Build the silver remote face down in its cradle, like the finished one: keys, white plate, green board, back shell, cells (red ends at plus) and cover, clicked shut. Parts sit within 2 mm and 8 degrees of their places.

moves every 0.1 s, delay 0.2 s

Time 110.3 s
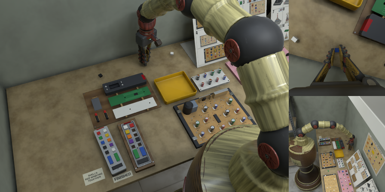C553 R505734478500600500427500431016e537598402

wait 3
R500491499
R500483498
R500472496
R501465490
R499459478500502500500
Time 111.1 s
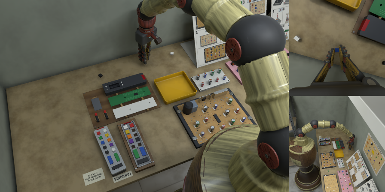C553 R505730478500600500427500431016e537596402

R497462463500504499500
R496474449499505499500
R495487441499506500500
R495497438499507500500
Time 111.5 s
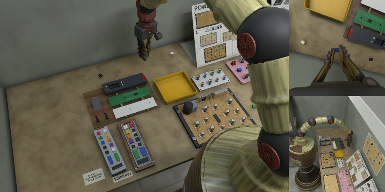C553 R504715467500600501425501434016e537579394

R494499437499507500500
R495499437498507500500
R495498437498507500500
R495498437499507500500
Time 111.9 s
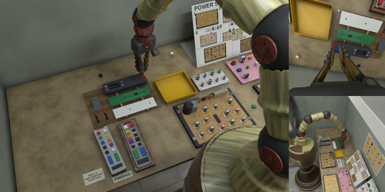C553 R501714441500600501419501442016e535565382

R495499437499507500500
R495499437499507500500
R495499438499507500500
R495499438499507501500
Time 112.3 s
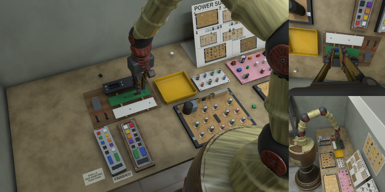C553 R499714415500600501413501450016e532557369

R495499438499506501500
R495504442499505500500
R496510449499504500500
R497519463499503500500
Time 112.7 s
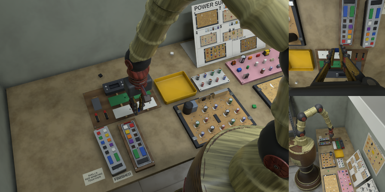C553 R496714389500600501409501459016e529551356

R498525475499502501500
R499526487
R500522494
R500515498
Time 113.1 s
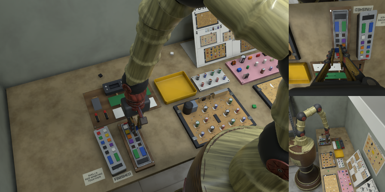C553 R495723374500600500407501463016e523554351

R501509498
R501503499
R501500499
hold
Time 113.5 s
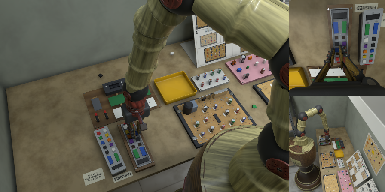C553 R495729374500600500407500463016e520560353

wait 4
R500499499
R500500499500501500500
R500501499
R501501500
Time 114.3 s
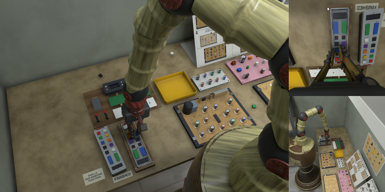C553 R495730374500600500407500463016e519560353

R501501500
R501500499
hold
hold
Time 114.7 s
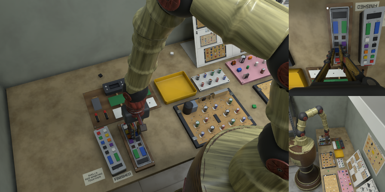C553 R495731374500600500407500463016e519561354

hold
hold
hold
R501498499
R501498499500500500510
R501498499500500500507
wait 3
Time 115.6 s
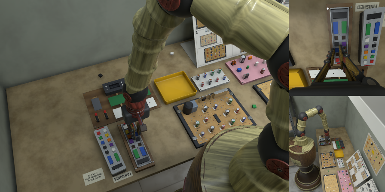C553 R495731374500600500407500463016e519561354

hold
R500497499500500500512
R501491500
R501483501
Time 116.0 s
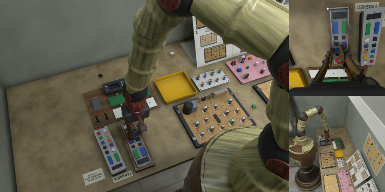C553 R495731374500600500407500463023e519561354

R503472504
R505463511500501500500
R511462527500503500500
R517469543500504500500
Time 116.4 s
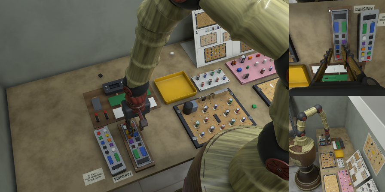C553 R496722375500600500407500463034e522556352

R521482555500505499500
R523492560500507499500
R523498562500508499500
R524499562500508499500
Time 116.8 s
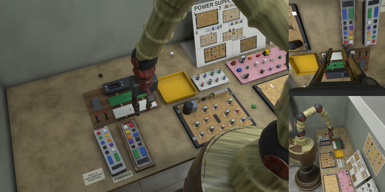C553 R502712394500600500405500470034e532549356

R524499562501508500500
R524498561501508500500
R524498561501508499500
R524499561502508499500
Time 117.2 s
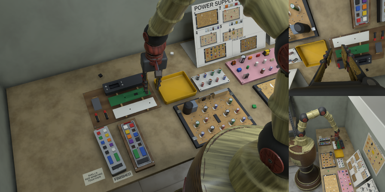C553 R512712420499600499402499481034e539553370

R524499561502508499500
R524498562501508500500
R524498561501508500500
R524499561501508500500
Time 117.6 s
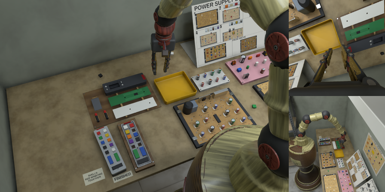C553 R522712446500600499400500493034e546560382

R524498560501508499500
R524499560502507499500
R522504556502506500500
R520510550501505500500
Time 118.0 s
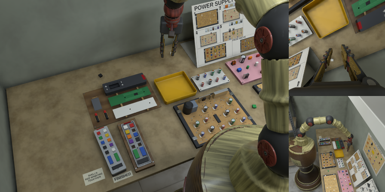C553 R532712472500600498400500504034e552571395

R515519539501504500500
R510527526
R506529513502501500500
R503524505
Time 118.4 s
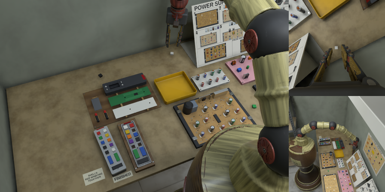C553 R539718492500600498401500511034e556588406

R500516501
R500510499
R500504499
hold
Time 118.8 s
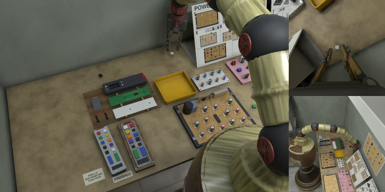C553 R540728495500600500401500512034e557598409

hold
hold
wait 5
R500504498500501500496
R500510497
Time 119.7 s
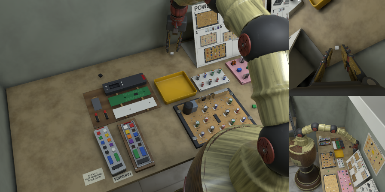C553 R540729495500600500401500512034e557599410

R500514497
R501512499
R501508499
R501505499
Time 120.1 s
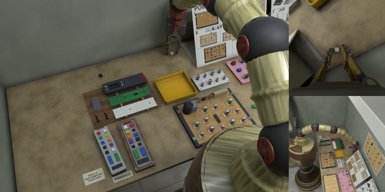C553 R540734495500600500401500512030e556603410

hold
hold
hold
hold
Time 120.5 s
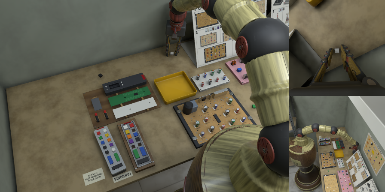C553 R540736495500600500401500512030e556605411

hold
R501495498
R501492498500500500490
R500492499500500500482
R500495499
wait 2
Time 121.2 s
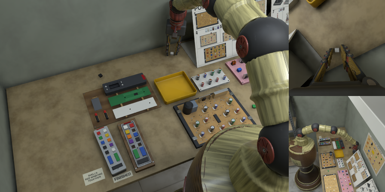C553 R540735495500600500401500512030e556604410

hold
hold
hold
hold
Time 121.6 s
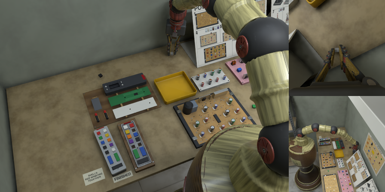C553 R540734495500600500401500512016e556604410

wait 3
R501491499
R501483498
R500471497
R498463492
R494455483500499500500
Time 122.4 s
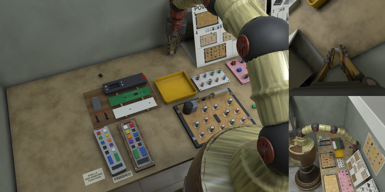C553 R540732495500600500401500512016e556601410

R491455470500497500500
R486466456499496500500
R482481446499495500500
R480494441499494500500
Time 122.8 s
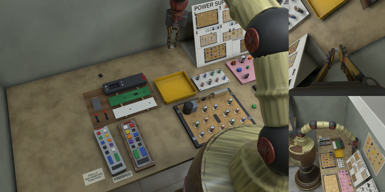C553 R537715488500600501401500510016e556583403

R480498440499493500500
R480499439498493500500
R480498439498493500500
R480498440499493500500
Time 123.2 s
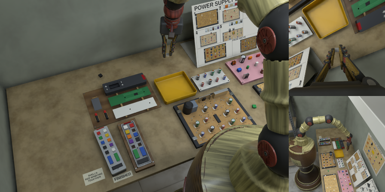C553 R529711465500600501400500502016e551567391

R480499440499493500500
R480499439499493500500
R480499440499493500500
R480499440499493501500
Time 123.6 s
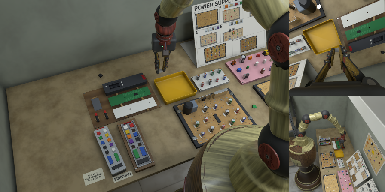C553 R520711439500600501400500492016e545558380

R480499440499493501500
R480498440499493500500
R480498440499493500500
R479499440499493501500
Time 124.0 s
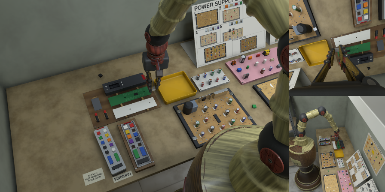C553 R511711414500600501402500481016e540551367

R480499440499493501500
R480499440499494500500
R480501440499494500500
R481509446499495501500
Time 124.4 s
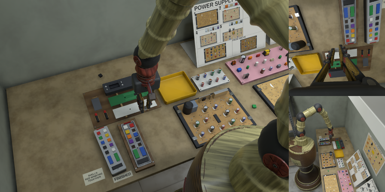C553 R503711389500600501404501471016e533547354

R484517454498496501500
R489526467
R493530480499499501500
R497529490
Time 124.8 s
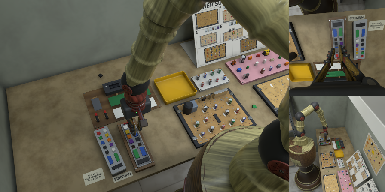C553 R495715366501600501407501464016e525548344

R499524496
R500516498
R501509499
R500503500
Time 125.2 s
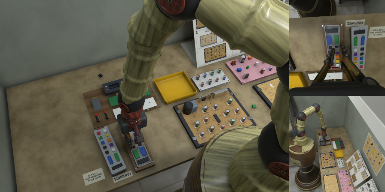C553 R493727361501600500407500463016e517557345

hold
hold
hold
hold
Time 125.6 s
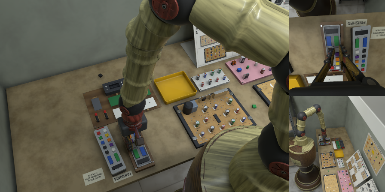C553 R493730361500600500407500463016e516559346

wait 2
R501499500
R501500500
R501501500
R501501500
hold
R500500500
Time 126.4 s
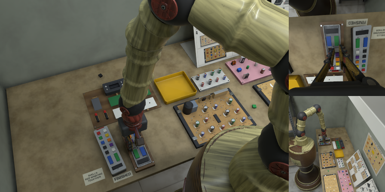C553 R493730361500600500407500463016e516560346

hold
hold
R501499499
hold
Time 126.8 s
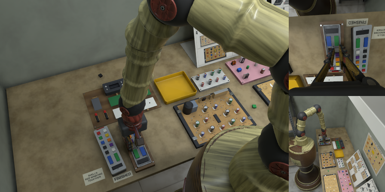C553 R493731361500600500407500463016e515560346

R501499499500499500500
hold
hold
R501498500
R501498500500500500510
R501498499500500500507
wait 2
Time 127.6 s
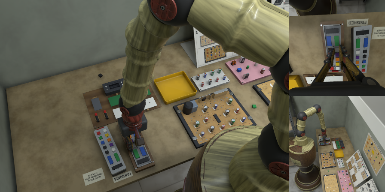C553 R493731361500600500407500463016e515560346

R500498500
hold
R501497500500500500511
R501491500
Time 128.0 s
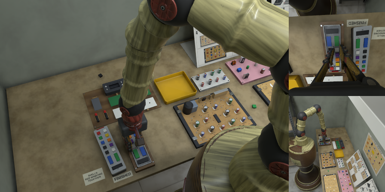C553 R493731361500600500407500463023e515560346

R502483500
R505471502
R511462505500498500500
R525460513500495500500
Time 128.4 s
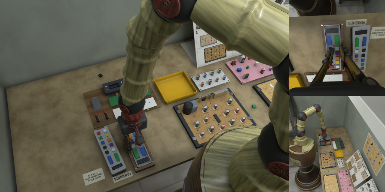C553 R493727361500600500407500463024e517557345

R541466522500492500500
R552479529500489500500
R558492532500486499500
R560499533501485498500
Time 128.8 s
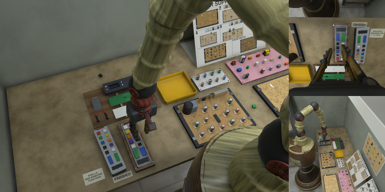C553 R503712366499600500410499457034e531544344

R560500533501484498500
R561499530501483498500
R563499528501483499500
R564499526501483499500
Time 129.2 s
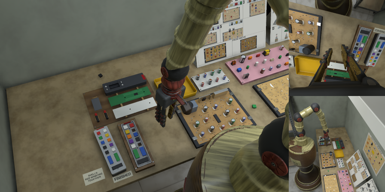C553 R526710380499600499421499438034e546542352

R565499524501483498500
R565499522501483498500
R565499521501484498500
R566499519501484498500
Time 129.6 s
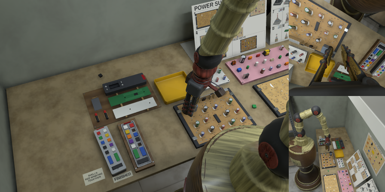C553 R552710391498600499439498421034e562542360

R567499517501483498500
R567499516501483498500
R567499515501483497500
R567500514501484497500
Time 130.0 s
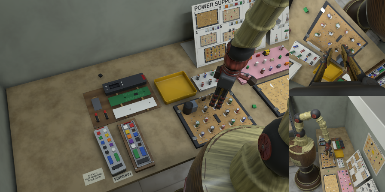C553 R579710400498600499460499408034e579543364

R567500514500484498500
R563505514500487498500
R557513512500490498500
R543523508500493498500
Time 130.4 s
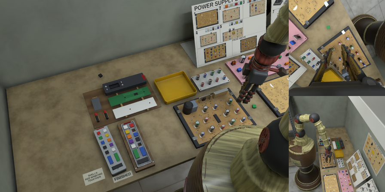C553 R606710407498600500483500402034e595546366

R529530505500495498500
R515530502
R507526501501499499500
R502518500
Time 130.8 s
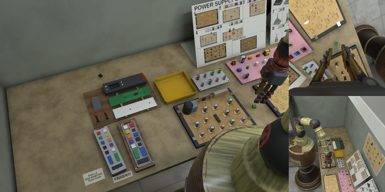C553 R625719411499600499494499400034e608555372

R500511499
R500504499
R499501499
hold
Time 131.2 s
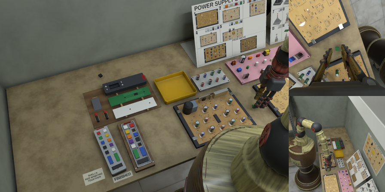C553 R627728411499600500495500400034e610562376

hold
R500499499
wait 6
R498499499
hold
hold
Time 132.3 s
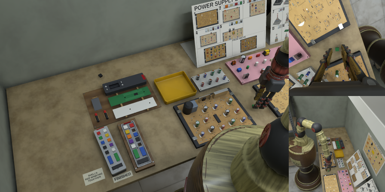C553 R627729411500600500495500400034e611562376

R500498500
hold
hold
hold
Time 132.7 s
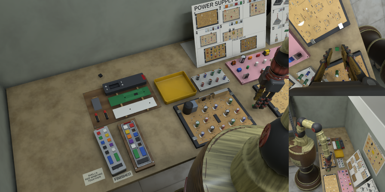C553 R627729411500600500495500400034e610562376

hold
R498504499500501500496
R496510499
R496514499
R498513500
R499510499
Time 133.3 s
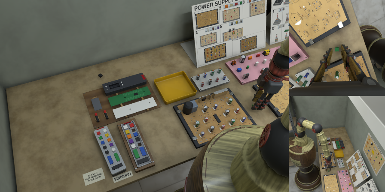C553 R626732411500600500494500400031e611564377

R500505499
R500502499
Re497504498
hold
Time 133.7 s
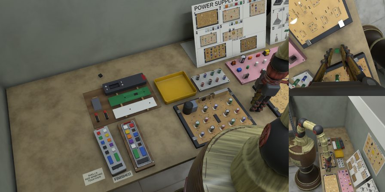C553 R626736411500600500494500400030e611568379

hold
hold
R500496499
R500492499500501500482
hold
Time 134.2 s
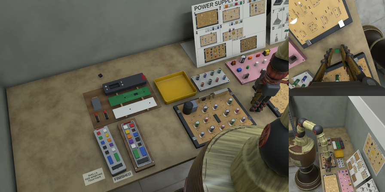C553 R626736411500600500494500400030e611568379

R499496499
hold
hold
hold
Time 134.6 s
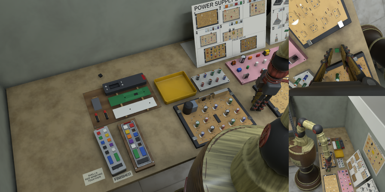C553 R626734411500600500493499400028e611567378

hold
hold
hold
hold
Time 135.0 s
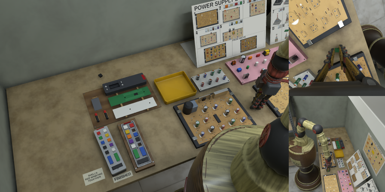C553 R626734411500600500493500400016e611567378

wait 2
R499491499
R499482499
R497470499501499500500
R491462497
R478457494500498500500
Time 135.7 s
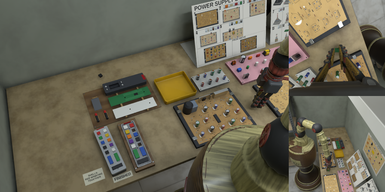C553 R626729411500600500493500400016e610564377

R464458491499497500500
R450471488499496500500
R440486485499495501500
R435497484499493501500
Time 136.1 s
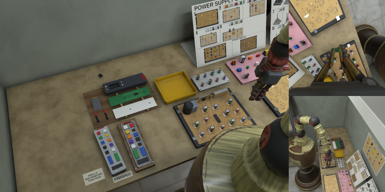C553 R615712409501600501497501400016e601550368

R435499484500493501500
R435500483500493501500
R435499483500493502500
R435499483499493502500
